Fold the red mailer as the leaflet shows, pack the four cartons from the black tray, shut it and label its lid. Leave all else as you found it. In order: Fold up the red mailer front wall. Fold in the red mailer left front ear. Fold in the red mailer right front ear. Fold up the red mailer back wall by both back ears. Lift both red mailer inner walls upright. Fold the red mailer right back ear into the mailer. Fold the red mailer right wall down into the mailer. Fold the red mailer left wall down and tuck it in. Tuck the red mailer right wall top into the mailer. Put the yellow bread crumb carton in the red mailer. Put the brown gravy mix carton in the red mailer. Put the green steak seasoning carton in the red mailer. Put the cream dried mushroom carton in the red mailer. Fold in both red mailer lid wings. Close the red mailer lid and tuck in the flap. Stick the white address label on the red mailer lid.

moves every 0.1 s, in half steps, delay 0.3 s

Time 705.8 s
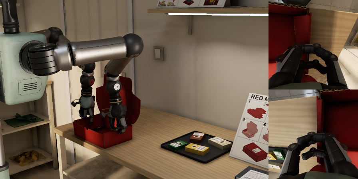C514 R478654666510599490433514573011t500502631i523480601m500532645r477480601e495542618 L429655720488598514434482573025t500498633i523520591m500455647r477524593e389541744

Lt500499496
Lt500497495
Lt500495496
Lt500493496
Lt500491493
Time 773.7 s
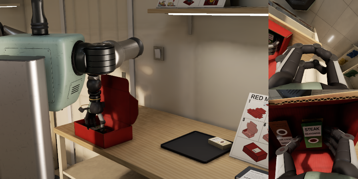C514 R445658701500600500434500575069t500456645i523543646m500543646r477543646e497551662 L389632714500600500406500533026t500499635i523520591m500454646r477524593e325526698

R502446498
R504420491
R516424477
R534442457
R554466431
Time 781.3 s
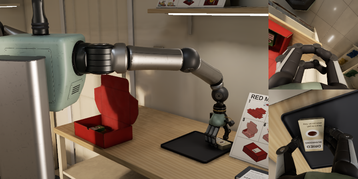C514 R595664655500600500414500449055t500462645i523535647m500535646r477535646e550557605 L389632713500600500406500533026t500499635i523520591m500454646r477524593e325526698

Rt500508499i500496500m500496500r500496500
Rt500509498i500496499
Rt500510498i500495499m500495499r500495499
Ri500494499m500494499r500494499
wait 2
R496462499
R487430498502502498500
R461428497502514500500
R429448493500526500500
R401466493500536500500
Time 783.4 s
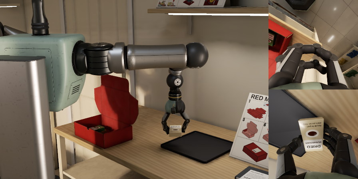C514 R533644651501600500404500526052t500464645i523533646m500534646r477534646e554549585 L389632713500600500406500533026t500499635i523520591m500454646r477524593e325527698

R374484492500548500500e485474582
R372482492500550500500e476468598
R382486492498546502500e465476603
R427492494498528502500e476492564
R475496497
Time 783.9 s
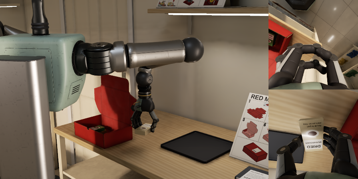C514 R502641650501600500422500562052t500464645i523533646m500534646r477534646e550543606 L389632714500600500406500533026t500499635i523520591m500454646r477524593e326526698

hold
hold
hold
hold
R500498500
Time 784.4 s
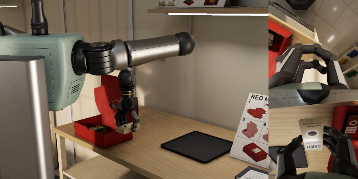C514 R489639649500600500433500574052t500464645i523533646m500534646r477534646e547542614 L389632714500600500406500533026t500499635i523520591m500454646r477524593e325526698

hold
hold
hold
R472500532
R444500566e449476595
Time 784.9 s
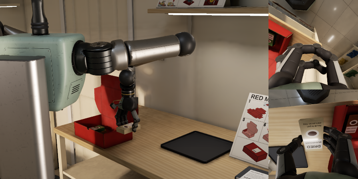C514 R489639649500600500433500574052t500464645i523533646m500534646r477534646e547542613 L389632714500600500406500533026t500499635i523520591m500454646r477524593e325526698

R432500580500500498500e433470609
R432498582e435484594
R434500578e436498582
R437500575
R442506568
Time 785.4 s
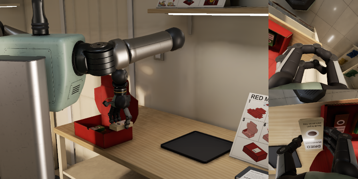C514 R474640667500600499433501575052t500464645i523533646m500534646r477534646e535538634 L389632714500600500406500533026t500499635i523520591m500454646r477524593e326526698

R449516561
R465534541
R480550522
R493560507
R500560500
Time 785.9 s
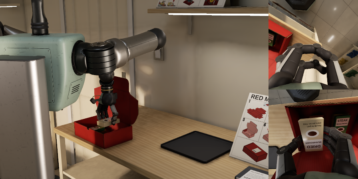C514 R462644683500600499433501575052t500464645i523533646m500534646r477534646e519542650 L389632714500600500406500533026t500499635i523520591m500454646r477524593e325526698

R501546496
R501530496502500500500
R502514498
hold
hold
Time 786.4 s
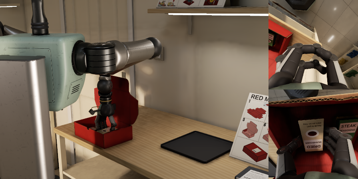C514 R460658684500600499433501575052t500464645i523533646m500534646r477534646e516551652 L389632714500600500406500533026t500499635i523520591m500454646r477524593e325526698

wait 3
R499498496
hold
R501498496
hold
hold
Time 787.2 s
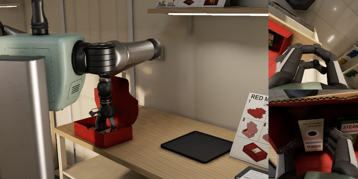C514 R460658684500600500433500575052t500464645i523533646m500534646r477534646e516551652 L389632714500600500406500533026t500499635i523520591m500454646r477524593e325526698

Rt500506499i500496499m500496499r500496499
Rt500502500i500499500m500499500r500499500
R500498498t500499500i500501500m500501500r500501500
hold
Ri500501500m500501500r500501500
Rt500499500i500501500m500501500r500501500
Rt500497500i500503500m500503500r500503500
Rt500493500i500507500m500507500r500507500
hold
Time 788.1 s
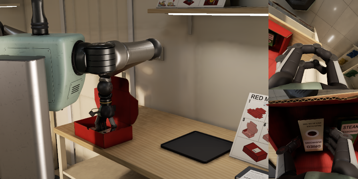C514 R461658684500600500433500575056t500461645i523535647m500535646r477535646e517551652 L389632714500600500406500533026t500499635i523520591m500454646r477524593e325526698

Rt500497500
hold
hold
R502492498
R502464498
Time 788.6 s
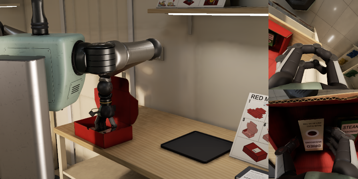C514 R461658684500600500433500575068t500456645i523542647m500542646r477542646e517551652 L389632714500600500406500533026t500499635i523520591m500454646r477524593e325526698

R501432496
R505418485
R510420469e519436480
R517424452e523426471
R520432443e530440464
R513460461
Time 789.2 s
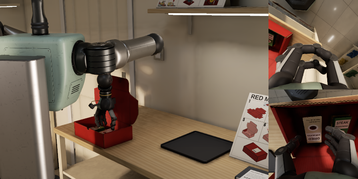C514 R462642681500600500433500575068t500456645i523542647m500542646r477542646e520540649 L389632714500600500406500533026t500499635i523520591m500454646r477524593e325526698

R505486485
hold
hold
hold
hold
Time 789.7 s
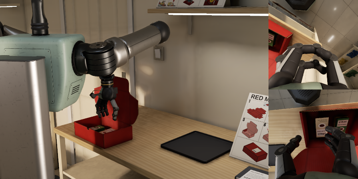C514 R465633673500600500433500575068t500456645i523542647m500542646r477542646e525532643 L389632713500600500406500533026t500499635i523520591m500454646r477524593e325526698

R499498494
hold
hold
hold
Lt500503502i500499507m500498500r500499507
